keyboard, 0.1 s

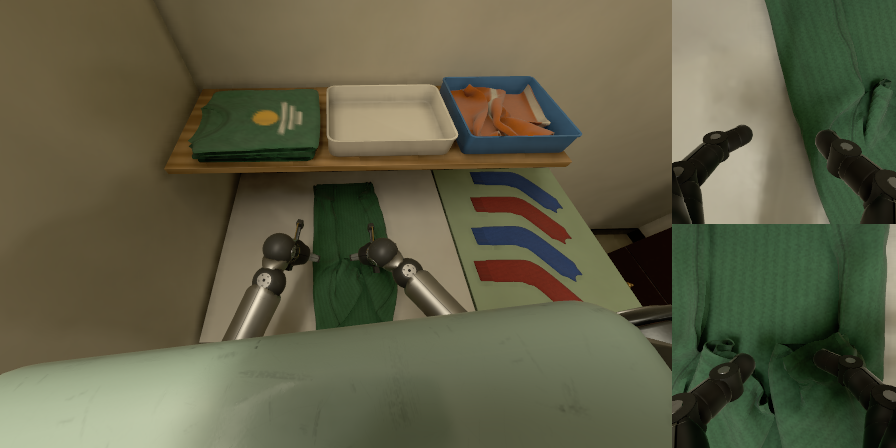R 109 773 335, -6 93 37, 99 0 16, 46, tips 0 -32 145, 23 103 129, 0 31 146, -23 103 129. L -110 722 318, 11 93 35, 95 0 -30, 49, tips 0 34 145, 23 -100 131, 0 -33 146, -23 -99 133. Base. Head -6 59. Camera 1596, 0 86 52, 100 0 0

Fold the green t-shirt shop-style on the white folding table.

R> a1 f4 s1 x7 thumb 0 2 0 middle 0 -2 0
